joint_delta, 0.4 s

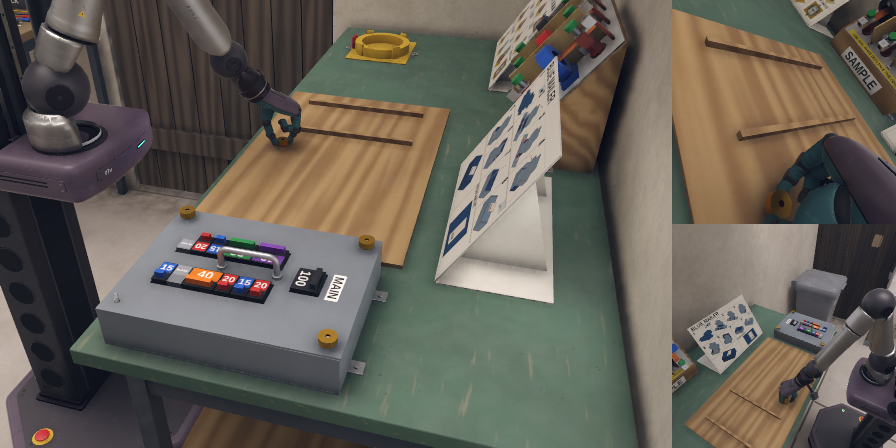R joints -41 27 -1 124 -2 -8 3, 390 295 25, 0 0 -100, 77 64 0, 10, tips 15 29 124, 16 65 125, 6 44 72, -10 40 64, -21 39 58. Torso joints 671. Base. Camera 844 -919 672, -21 80 -56, 96 26 1

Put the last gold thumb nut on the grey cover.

R502465502498499537500490t500511498i501490498m500500496r500500496l501501496
